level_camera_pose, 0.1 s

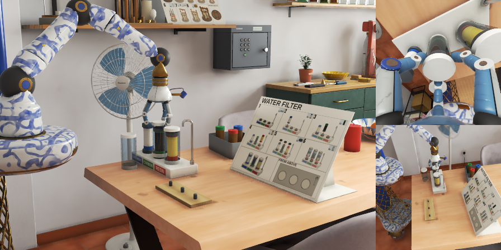R -108 356 1732, -2 100 -1, -34 -2 -94, 51, tips 0 -33 146, 29 17 145, -30 17 146. Base. Camera 519, 0 20 98, 100 0 0
R473589683498600499466498406051t500500500i500500500m500500500 B500500500

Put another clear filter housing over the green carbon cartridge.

R473589683497600500425498434037t500528489i463480478m536480479
